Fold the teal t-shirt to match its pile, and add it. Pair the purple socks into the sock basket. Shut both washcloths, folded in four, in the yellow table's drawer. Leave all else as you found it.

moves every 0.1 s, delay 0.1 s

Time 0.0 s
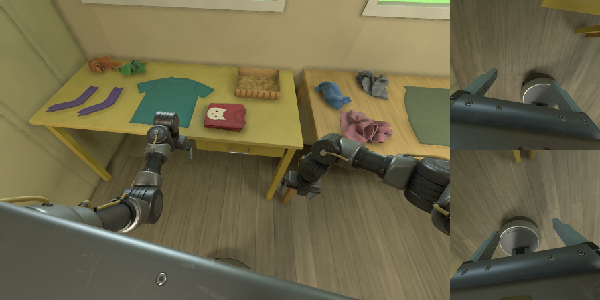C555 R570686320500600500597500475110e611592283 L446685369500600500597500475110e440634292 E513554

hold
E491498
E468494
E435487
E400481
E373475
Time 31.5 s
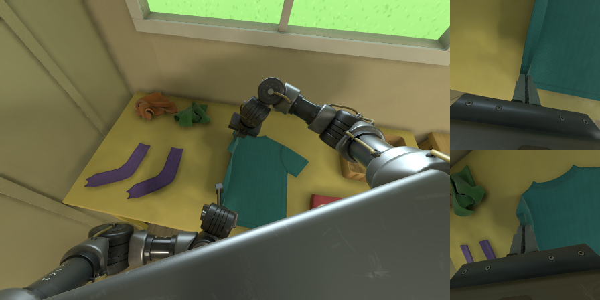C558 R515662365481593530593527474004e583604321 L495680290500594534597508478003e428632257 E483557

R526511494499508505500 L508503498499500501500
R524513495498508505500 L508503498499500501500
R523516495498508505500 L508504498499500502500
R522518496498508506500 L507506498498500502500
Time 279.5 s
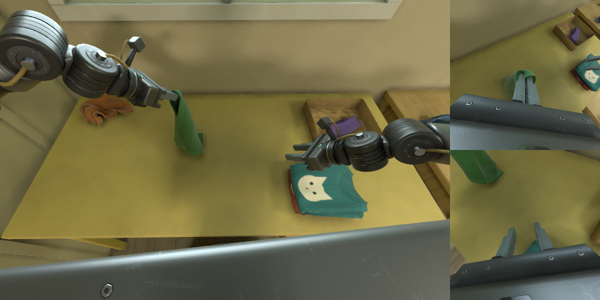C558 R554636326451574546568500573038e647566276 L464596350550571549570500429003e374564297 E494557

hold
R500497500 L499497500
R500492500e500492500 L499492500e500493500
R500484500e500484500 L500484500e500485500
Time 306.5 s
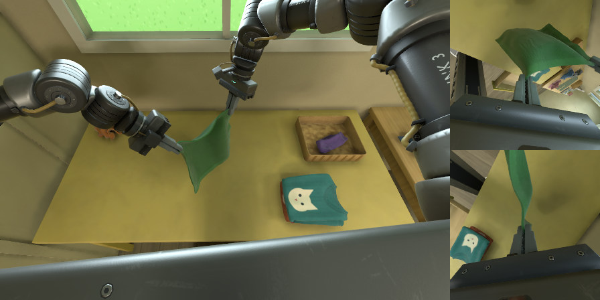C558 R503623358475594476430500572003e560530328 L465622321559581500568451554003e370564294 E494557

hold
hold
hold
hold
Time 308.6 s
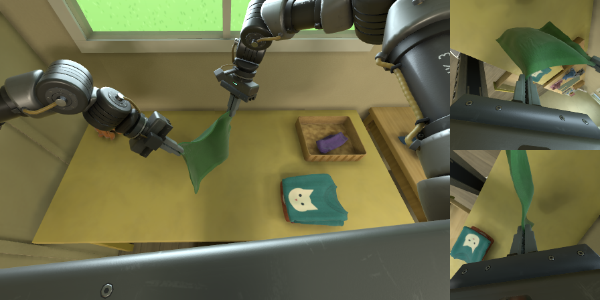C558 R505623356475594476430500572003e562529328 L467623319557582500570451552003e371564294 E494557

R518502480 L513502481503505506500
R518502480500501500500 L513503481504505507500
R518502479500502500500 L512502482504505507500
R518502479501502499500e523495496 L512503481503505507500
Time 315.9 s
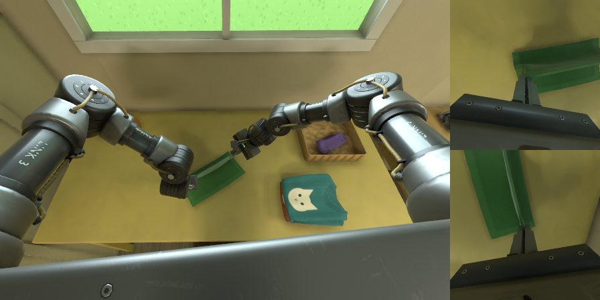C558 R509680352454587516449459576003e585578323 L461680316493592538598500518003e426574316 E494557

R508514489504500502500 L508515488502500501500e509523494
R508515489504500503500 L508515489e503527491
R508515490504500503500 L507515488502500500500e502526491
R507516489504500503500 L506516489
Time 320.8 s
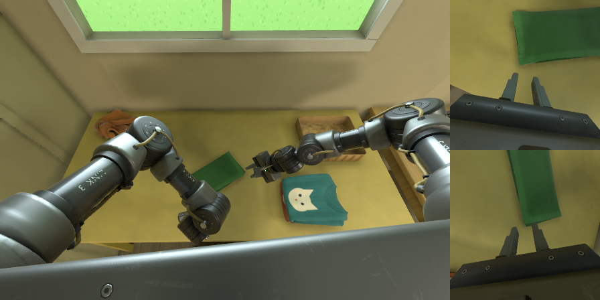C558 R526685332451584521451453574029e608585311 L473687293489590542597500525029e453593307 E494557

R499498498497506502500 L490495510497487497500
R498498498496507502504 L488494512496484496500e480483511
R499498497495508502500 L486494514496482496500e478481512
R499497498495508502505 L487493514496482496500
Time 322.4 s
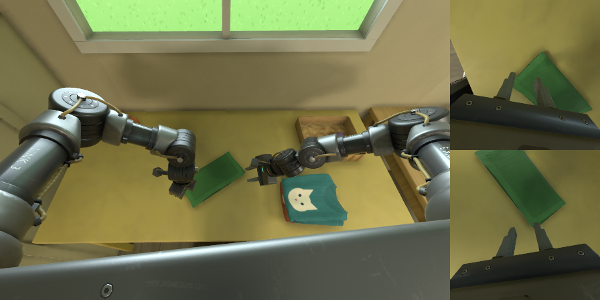C558 R523683328448583520490471595037e610588308 L459681313485599508536499593040e420578314 E494557

R497500496497508502500 L501500511499481496500
R496500497497508502500 L501500511500481497500
R495501497497508502500 L502500512501481498503
R495501497497508501500 L501500511502482498500
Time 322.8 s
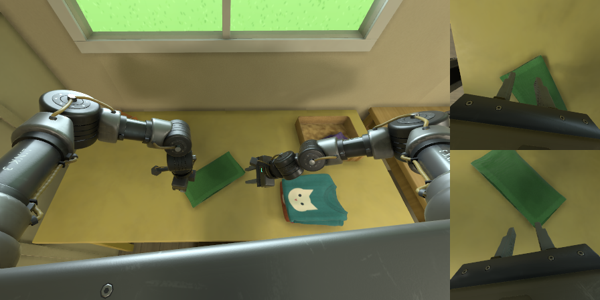C558 R522683327448582522502475597041e611590307 L459681318488599502510499599040e416579313 E494557

R495501496497508501500 L501501512502481497500
R494500497498508501503 L501501512502481497500
R493500496498507501500e495504501 L501501512501481497500
R492501496497507501504e494504502 L501501512501481498500
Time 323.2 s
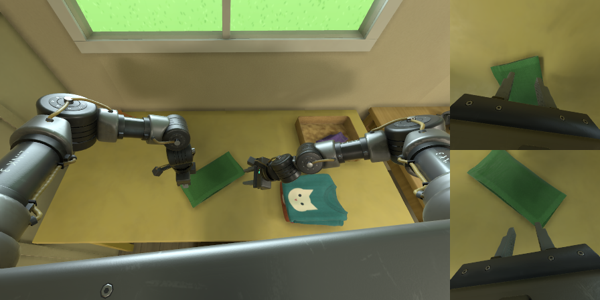C558 R520684326449582525513479597041e610592306 L460681322491600501484497599043e415580312 E494557

R492501497497508501500e494505501 L502501512501481498500
R492502497497508501500e494507500 L502501512502481497503
R492501497498508501500e494506500 L502501512502482497500
R492501497497508501500 L501502512502481497500
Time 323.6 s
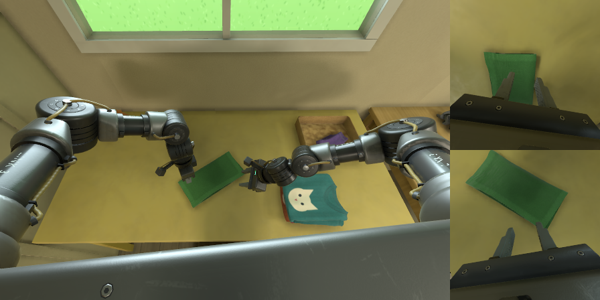C558 R517684324451583527524483596045e607594306 L460682327495600501458497591045e414582312 E494557

R491501497497508502503 L501501511501481498500
R491502497497508501500 L501502511501481498500
R492502497498508501500 L502502510501481497500
R492501498498508501500 L502502510502481497503
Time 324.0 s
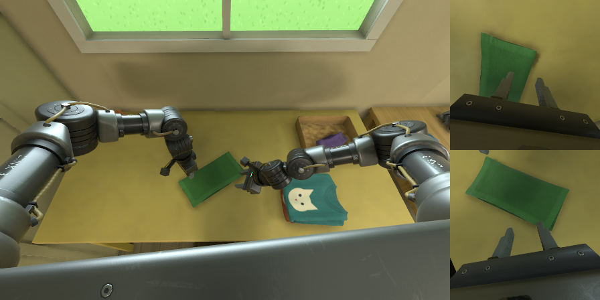C558 R513685323452583529535488593048e605597306 L461682332498600502435497576046e414584311 E494557

R491501498497508501500 L501501509502481497500
R491501499497508501500 L501501509502481498504
R492502500497508501503 L501502508501481498500
R492502500498508501500 L502502508501482498500
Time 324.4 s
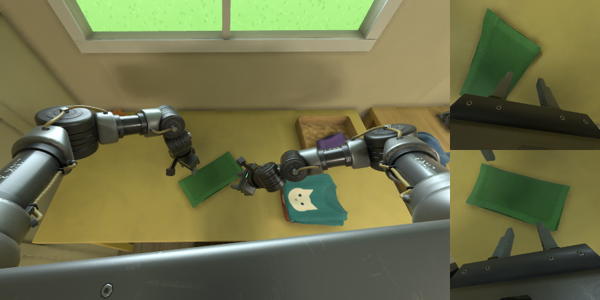C558 R510685323455583531545492589048e601600306 L461683336501600504417499556050e412586310 E494557

R491502500498508501500 L503503508502481498500
R491503500498508500505 L503503508502481499503
R490503500498508499500 L504504507502481500500
R490503500498508499500e484505503 L505504507502481500500
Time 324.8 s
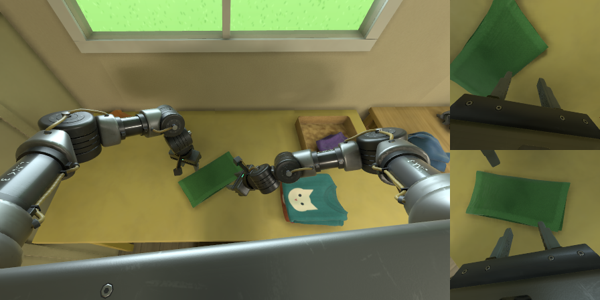C558 R506686323457584534555495583053e597603306 L462684339502600506405500532053e413588309 E494557

R490503500498509499500e484505503 L507505507502481500500
R490504501498509499500 L509505506501481500500
R490504500497508499500 L511506506501481501500
R490504500497508499504 L511506506502481501504
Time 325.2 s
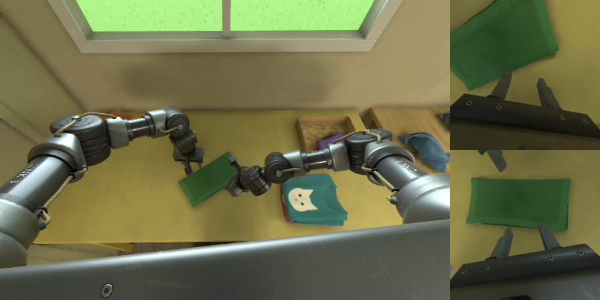C558 R502688323463586536565496576053e591605307 L465686342500600508400500505053e418591308 E494557

R489504500498508500500 L512506504502482500500
R490505500498508499505 L512507503502481500505
R489505501498508499500 L513507503502481500500
R489505501498509499500 L514508503502481500500
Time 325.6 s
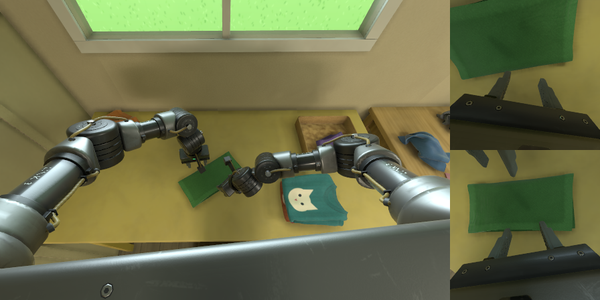C558 R498689323467587537573499568058e585609306 L470689344497599510402499479058e425594308 E494557

R489506502498509499500 L514508502502481500500
R490506501498508499500e482507498 L514508501502481501500
R491504501498506500500 L513506500502485501500
R493502501499505500503 L509504500501489500503
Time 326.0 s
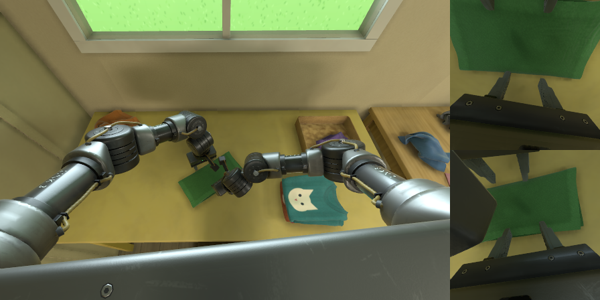C558 R494692324473589538581499559058e577612305 L476692345494599511412500453058e434598306 E494557

L504502500
L501501500500498500500
L500500500
hold
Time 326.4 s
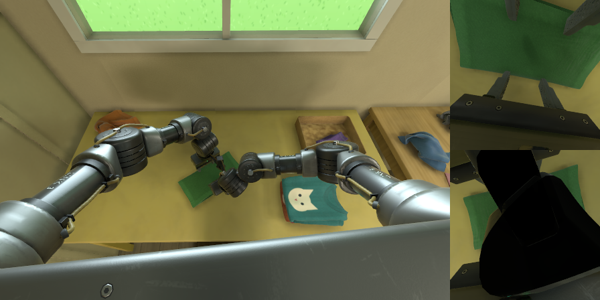C558 R492692324475589538583500555061e574614304 L478693345493599511417500444061e437599305 E494557

hold
L500500500
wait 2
R500504500 L500504500
R500509500 L500508500
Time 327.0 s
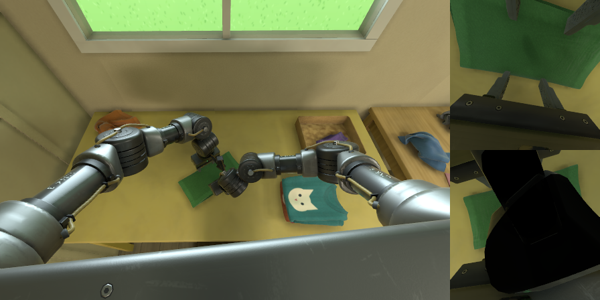C558 R492692324475589538583500556061e575614304 L478693345492599511417500444061e438599305 E494557

R500511499 L500511500
R500510500 L500510500
R500510500 L500510499
R500510500 L501509500
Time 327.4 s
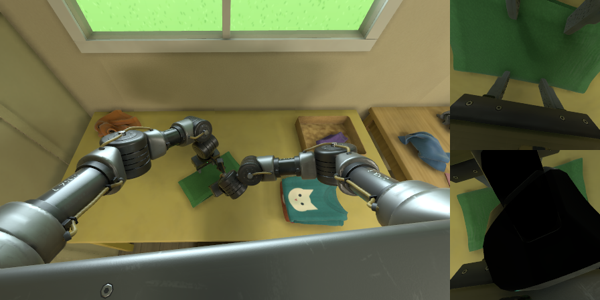C558 R492697324475589538583500555061e574614304 L478697345492599511417500444061e440600304 E494557

L500506500
R500502500500500500497 L500502500501500500497
R500501500500500500509
hold
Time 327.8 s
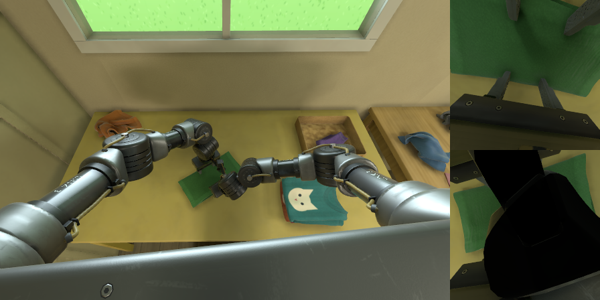C558 R492699324475589538583500555060e573615303 L478699345492599512417500444058e441601304 E494557

hold
hold
hold
R500501500500500500493 L500501500500500500495
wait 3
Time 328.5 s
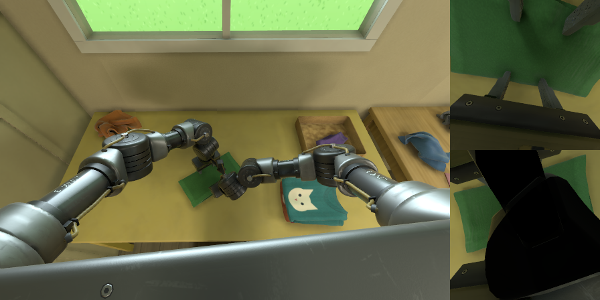C558 R492699324474589538583500555053e573615303 L478699345492599512417500444056e440601304 E494557

hold
hold
R500501500499500499494 L500501500499500500494
hold
R500501500500500500500 L500501500500500500500
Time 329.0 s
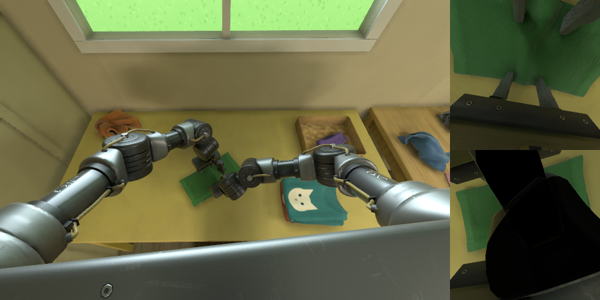C558 R492699324475589538583500555047e573615303 L478699345492599512417500444048e441601304 E494557

hold
R500501500500500500494 L499501500500500500494
hold
hold
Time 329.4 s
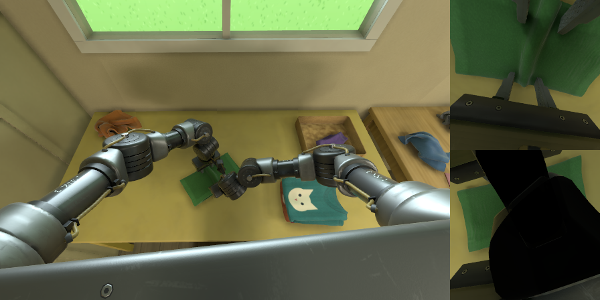C558 R492699324475589538583500555042e573615303 L478699345492599512417500444042e441601304 E494557

hold
R500501500500500500493 L499501500500500500493
hold
hold
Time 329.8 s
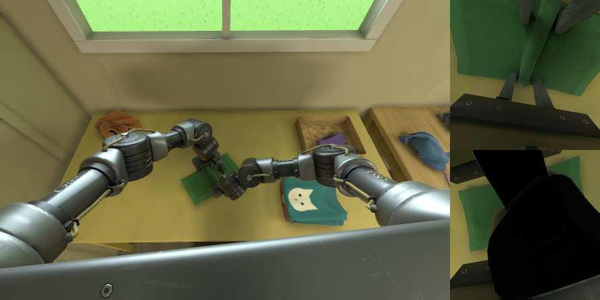C558 R492699324475589538583500555035e573615303 L478699345493599512417500445035e441601304 E494557

hold
R500501500500500500494 L500502501500500500494
hold
hold
L499501500
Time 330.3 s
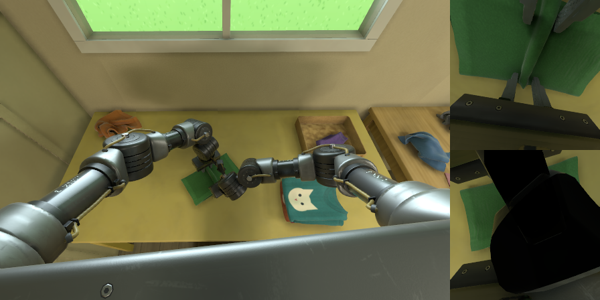C558 R492699324475589538583500555029e573615303 L478699345493599512417500445029e441601304 E494557

R501502500499500500494 L499501500500500500494
hold
hold
R500501500
R500501500500500499493 L499502500500500500493
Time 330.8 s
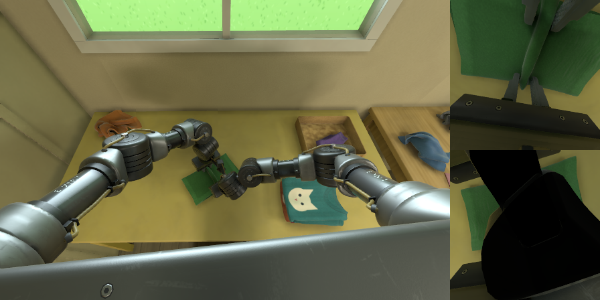C558 R492699324474589538583501555024e573615303 L478699345493599512417500445024e441601304 E494557

hold
hold
hold
R500502500500499500493 L500502500500500501493
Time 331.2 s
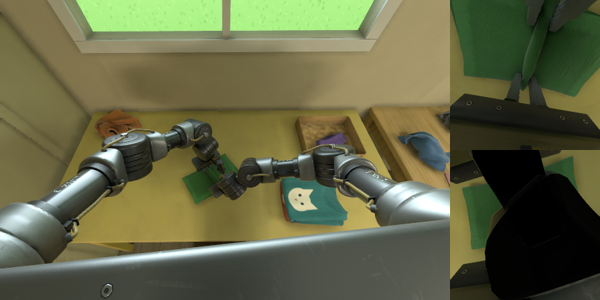C558 R492699324475589538583500555018e573615303 L478699345493599512417501445018e440601304 E494557

hold
hold
L499502500
R500502500500500500493 L499502500500500500495
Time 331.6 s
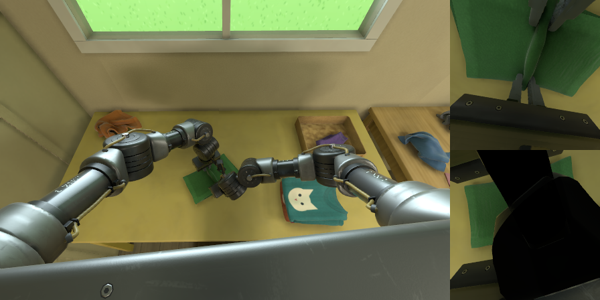C558 R492699324475589538583500556014e573615303 L478699345492599512417500445013e441601304 E494557

hold
hold
hold
R500502500499500500494 L499502500500500500495
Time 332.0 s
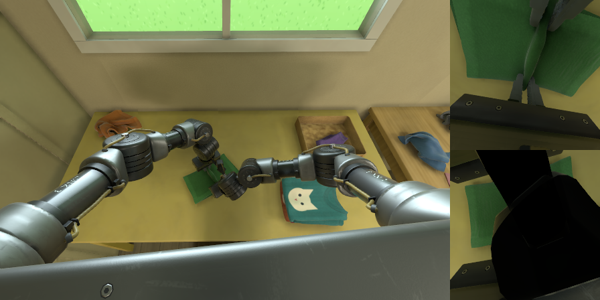C558 R492699324475589538583500556012e573615303 L478699345492599512417500445011e441601304 E494557

hold
hold
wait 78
Re504509490
Re508520478
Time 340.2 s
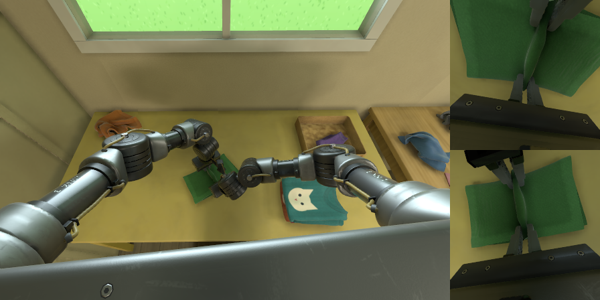C558 R492699324474589538583500556011e573615303 L478699345492599512417500445010e440601304 E494557

Re510527469
Re508527466
Re505525465
Re502524464
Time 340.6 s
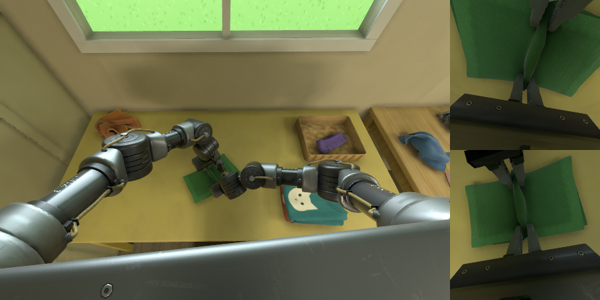C558 R492698324474589537583500556011e576624293 L478699345492599512417500445010e440601304 E494557

Re499523463
Re497521463
Re494519464
Re492517465
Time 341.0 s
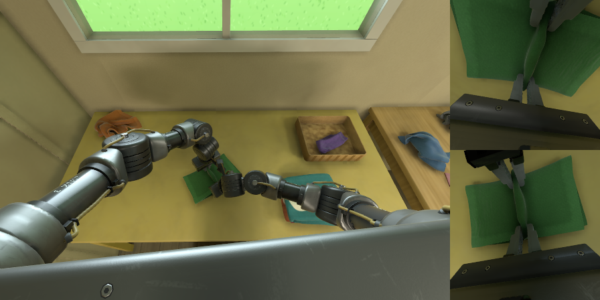C558 R492699324474589537583501556011e576633279 L478699345492599512417500445010e440601304 E494557

Re489515465
Re487514465
R501499500e488510473 L499500500
R501495500e494505485 L499496500
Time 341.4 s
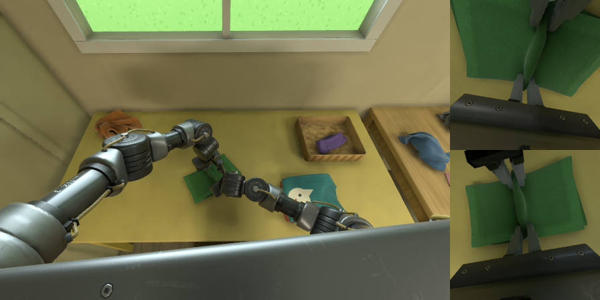C558 R492699324474589537583501556011e572639265 L478699345492599512417500445010e440601304 E494557

R501489501 L499489501
R501482501 L500482501
R500478500 L500477500
R500477499 L499477499
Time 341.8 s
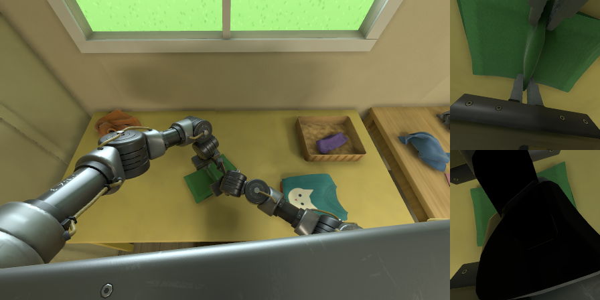C558 R492694324474589538583500556011e570641260 L478695345492599512417500445010e438600305 E494557

R499476499 L499476500
R500477500 L500477500
R500476501500501500500 L500476501499501500500
R501474501500503500500 L501474502499502500500e495483509
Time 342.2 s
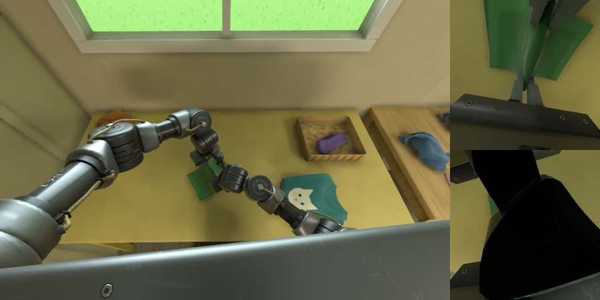C558 R492685324474589538583500556011e568642258 L478686345492599512417500445010e435596307 E494557

R500472501500504500500 L502471503500503500500e497477512
R500472501500504499500 L502471503500504500500e497475512
R500472502500503499500 L502472504500504500500e499475511
R500471503500503499500 L503472505500504500500e501473511
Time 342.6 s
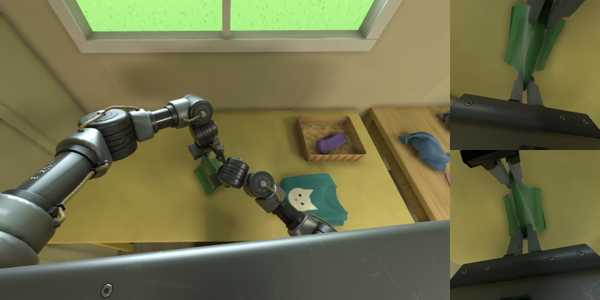C558 R492674325476589539585500552011e563642255 L479675346493599512415500448010e433588311 E494557

R500473504500505500500 L504473506500505500500e503471511
R500474505500507500500 L504474507500507500500e502470510
R501476507500509500500 L506475508500509500500e505471509
R502478508500511500500 L508477510500511501500e507471507
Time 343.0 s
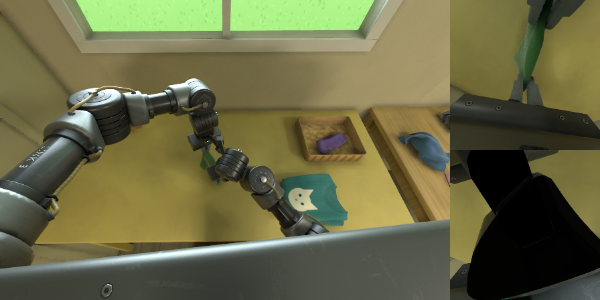C558 R492663326479589540589500546011e557642256 L480664348494599513411501454009e433577315 E494557

R502478511500513500500 L510478514501513501500e510471506
R503478513500514500500 L511479517501514500500e514473506
R502478515500514500500 L514479519501514500500
R503479517500513500500 L515479520501513500500
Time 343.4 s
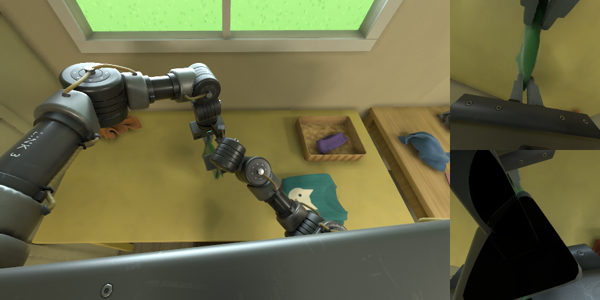C558 R493654330486589543595500531011e555640264 L484655353495599515405500469009e437565318 E494557

R503479519500513500500 L516479522501513500500
R503480519500513500500 L517479523501513500500
R503482517500511500500 L516481520501512500500
R502486513500508500500 L513486516502509500500
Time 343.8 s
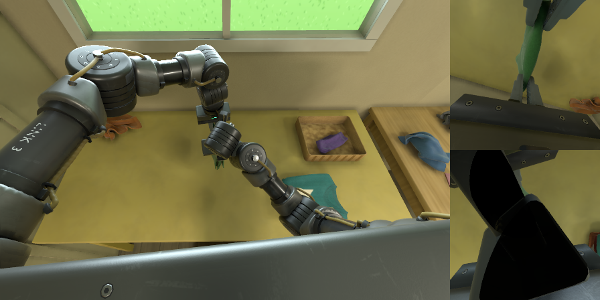C558 R494645338494589545599500512011e552636274 L490646362498599516401500487009e445558318 E494557

R501490508500505500500 L508491511501505500500
R500496504 L503496505501502500500
L500498501
hold
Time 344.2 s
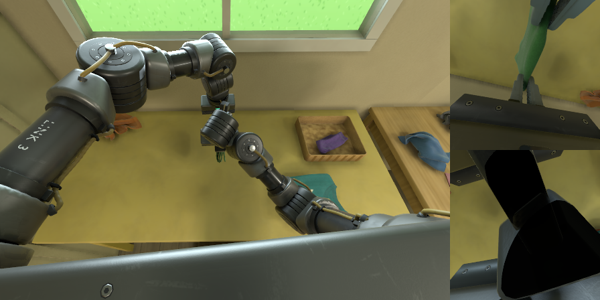C558 R495641342498589545600500504011e550633279 L494642366500599517400500495009e450555317 E494557

L500500500500501500500
L500500500
hold
hold
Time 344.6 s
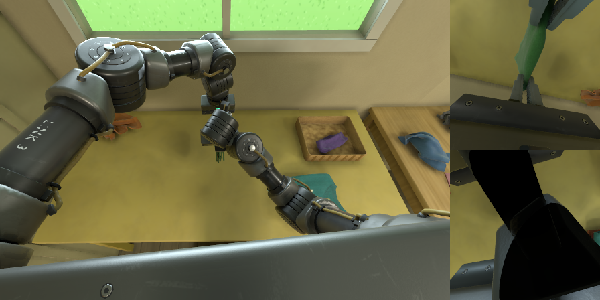C558 R495641342498589545600500505011e550633279 L494642367500598518400500496009e450555318 E494557

hold
hold
hold
hold
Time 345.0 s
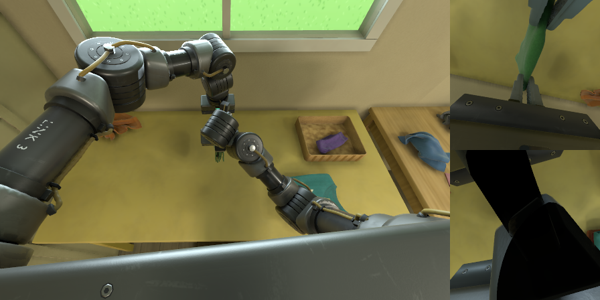C558 R495641342498589545600500505011e550633279 L494642367500598518400500496009e450555318 E494557

hold
hold
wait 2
B500500498
B500500493
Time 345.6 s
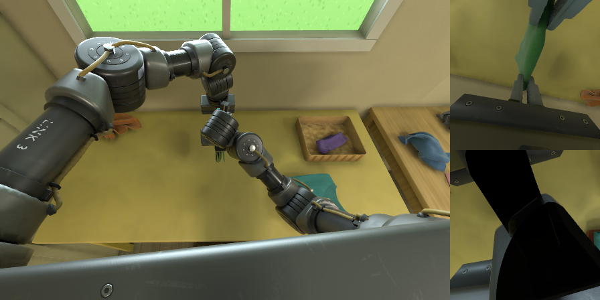C558 R495641342498589545600500505011e550633279 L494642367500598518400500496009e450555318 E494557

B500500486
B500500478
R502499499 L502500500 B500500471
B500500464
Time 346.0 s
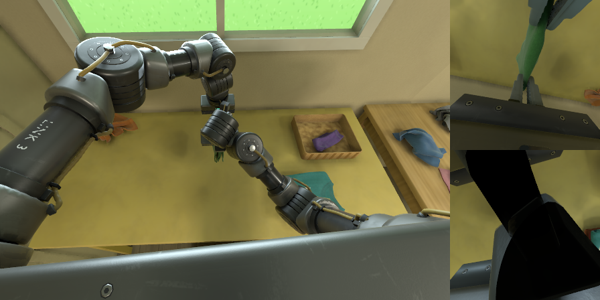C558 R495641342498589545600500505011e550633279 L494642367500598518400500496009e450555318 E494557

B500500458
R501500500500501500500 B500500452
L501499500 B500500446
B500500441
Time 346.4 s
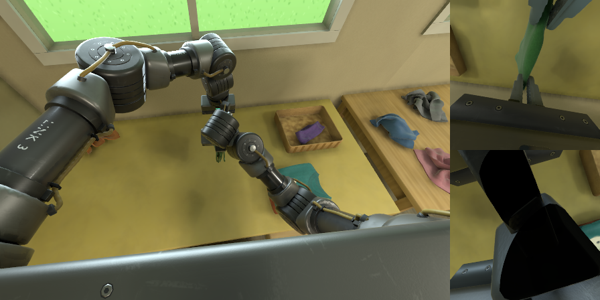C558 R495641342498589545600500504011e550633279 L494642366500598518400500496009e450555317 E494557

B500500434
B500500430
L501500499 B500500426
R501500499 B500500423
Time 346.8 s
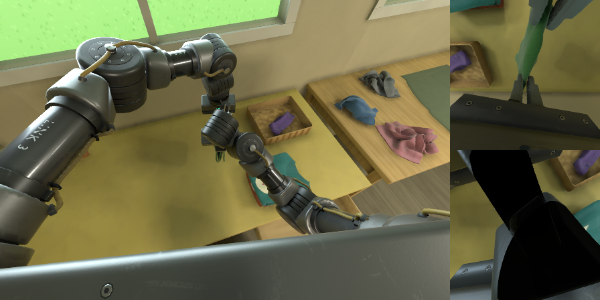C558 R495641342498589545600500504011e550633279 L494642366500598518400500496009e451555317 E494557

B500500418
B500500416
L501500500 B500500414
B500500411
